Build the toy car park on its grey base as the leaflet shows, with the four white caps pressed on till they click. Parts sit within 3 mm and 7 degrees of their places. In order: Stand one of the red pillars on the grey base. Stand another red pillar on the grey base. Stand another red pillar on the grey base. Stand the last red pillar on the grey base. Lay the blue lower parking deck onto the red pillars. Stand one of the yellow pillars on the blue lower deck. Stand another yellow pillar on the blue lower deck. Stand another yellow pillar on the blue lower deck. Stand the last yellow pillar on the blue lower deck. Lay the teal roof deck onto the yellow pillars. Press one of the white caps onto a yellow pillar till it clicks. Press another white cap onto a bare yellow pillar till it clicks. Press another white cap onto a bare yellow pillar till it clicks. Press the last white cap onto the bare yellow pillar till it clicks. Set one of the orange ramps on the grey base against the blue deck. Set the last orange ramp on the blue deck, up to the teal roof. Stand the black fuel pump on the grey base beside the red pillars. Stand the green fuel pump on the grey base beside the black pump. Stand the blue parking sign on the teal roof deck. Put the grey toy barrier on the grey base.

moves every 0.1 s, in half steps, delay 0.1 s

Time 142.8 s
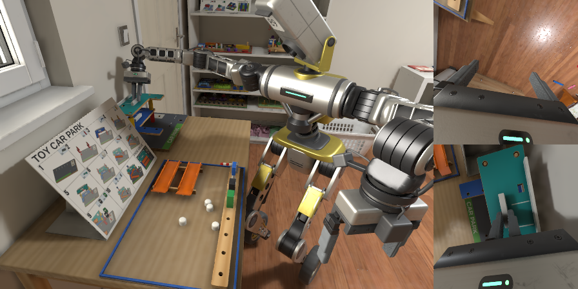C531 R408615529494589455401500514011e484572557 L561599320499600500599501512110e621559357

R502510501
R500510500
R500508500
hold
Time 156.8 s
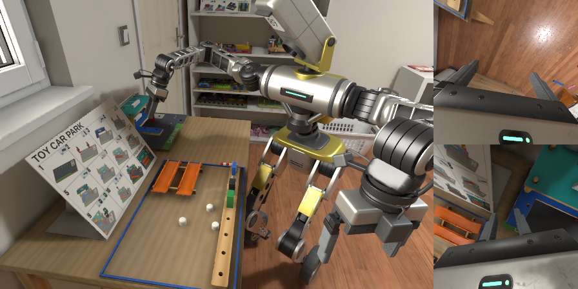C531 R435616480464592481452499588035e486567558 L561599320499600500599501512110e621559357

R554518382
R554518382
R554520382e442580384
R555520380499500497500
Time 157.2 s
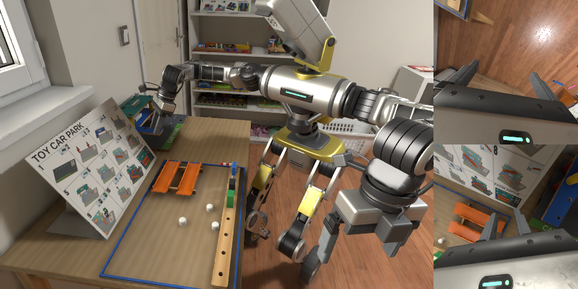C531 R446620455465592482453499588035e471586538 L561599320500600500599500512110e621559357

R555520380
R555520380
R557522381500500500500
R557524381
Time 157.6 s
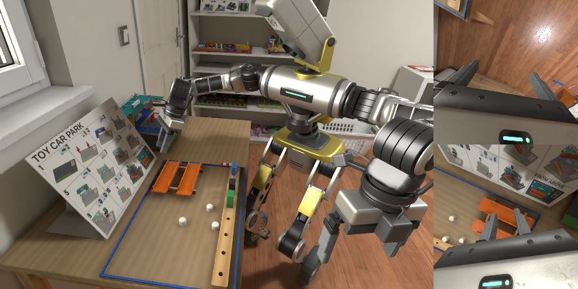C531 R456624432466592482453500588035e465597510 L561599320500600500599500512110e621559357

R557526381
R556528383499500497500e518498384
R553532384e525492392
R551538389
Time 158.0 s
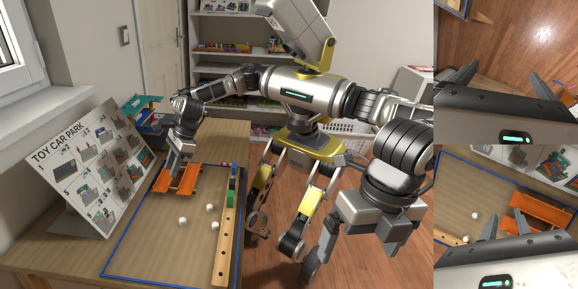C531 R467630407466593483453500589035e468598484 L561599320500600500599500512110e621559357

R550546395
R541550413
R530550435
R517546462
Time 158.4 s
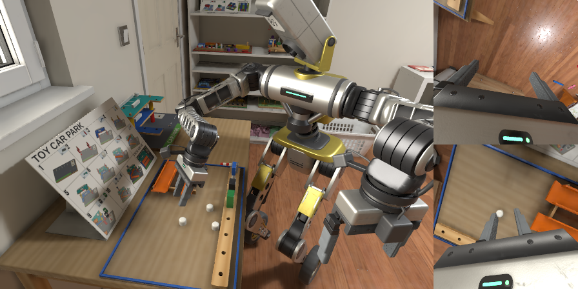C531 R475639388466593483453500588035e477601467 L561599320499600500599501512110e621559357

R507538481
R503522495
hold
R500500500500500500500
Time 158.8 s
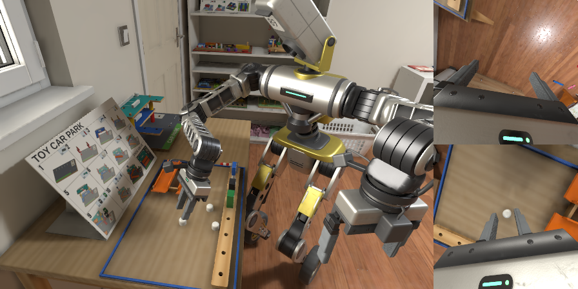C531 R477644386467593482453500588035e479603465 L561599320499600500599501512110e621559357

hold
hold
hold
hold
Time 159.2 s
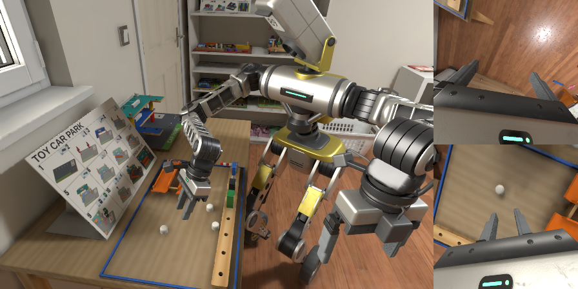C531 R476644386466593482453500588035e479603465 L561599320499600500599501512110e621559357

R493494496500502500500
R487488491500504500500
R475490483500508500500
R463498475500512500500
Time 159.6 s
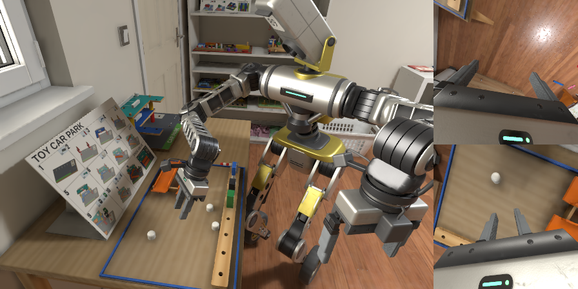C531 R472643383466593484457500590035e480601463 L561599320499600500599501512110e621559357

R458504472500514500500
R458506472500512500500
R466506479500510500500
R478506487
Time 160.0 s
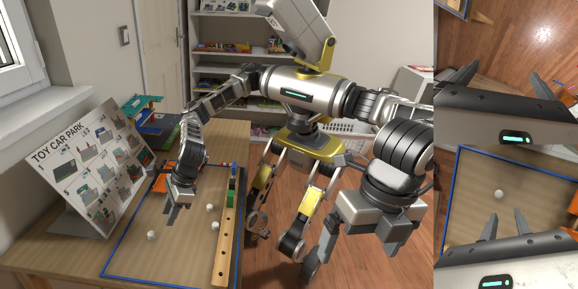C531 R465644379465593487464500593035e483598458 L561599320499600500599501512110e621559357

R490502493
R496500498
hold
hold
R498496499500496500500
